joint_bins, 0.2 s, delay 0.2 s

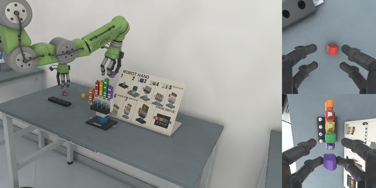R joints -3 6 78 31 118 165 90, 544 -124 1063, -7 19 -98, 91 41 2, 42, tips 19 -29 146, 18 29 147, -18 18 144, -18 -18 144. L joints 24 -2 52 44 38 -114 -79, 494 386 840, 0 0 -100, 5 100 0, 42, tips 18 29 146, 18 -29 146, -18 -28 147, -18 29 147. Torso joints 773. Base. Camera -135 -1208 1442, 60 72 -35, 79 -61 9

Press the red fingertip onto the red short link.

125 124 121 134 145 109 146 84 128 128 128 128 128 128 128 128 128 128 128 128 128 128 128 128 128 128 128 84 128 128 128 128 128 128 128 128 128 128 128 128 128 128 128 128
